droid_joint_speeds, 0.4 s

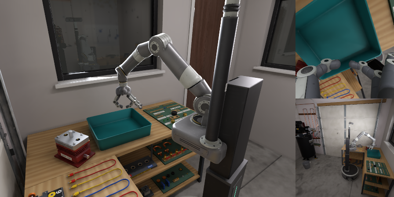R joints -23 38 -19 89 -4 65 116, 657 104 234, 0 0 -100, -69 -73 0, 22, tips 0 -24 158, 30 123 159, 0 21 160, -30 125 157. Torso joints 835. Base. Camera -325 781 753, 68 -64 -35, -68 -73 0

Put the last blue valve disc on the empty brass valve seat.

[0.00, 0.00, 0.00, -0.01, 0.00, 0.00, 0.00, 0.86, 0.000, 0.000, 0.000, 0.000, 0.000, 0.000, 0.000, 0.000, 0.000, 0.000, 0.000, 0.000, 0.000, 0.080, -0.008, -0.522]
